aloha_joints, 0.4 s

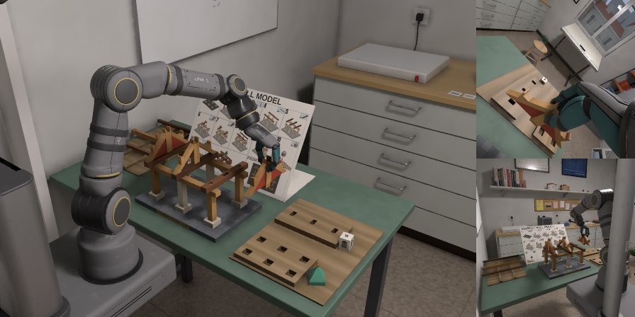R joints -16 13 -28 99 -34 65 93, 458 -165 192, 1 0 -100, 0 -100 0, 9, tips 13 28 104, 18 50 105, 3 50 105. Torso joints 507. Base. Camera -443 -777 803, 69 54 -48, 62 -79 0
[-0.284, 0.227, -0.494, 1.728, -0.585, 1.141, 1.616, 0.12, 0.013, 0.028, 0.104, 0.018, 0.050, 0.105, 0.003, 0.050, 0.105, 0.507, 0.000, 0.000, 0.000]

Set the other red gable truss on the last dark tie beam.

[-0.473, 0.039, -0.383, 1.809, -0.641, 1.414, 1.814, 0.00, 0.014, 0.039, 0.101, 0.018, 0.043, 0.103, 0.004, 0.046, 0.103, 0.507, 0.000, 0.000, 0.000]
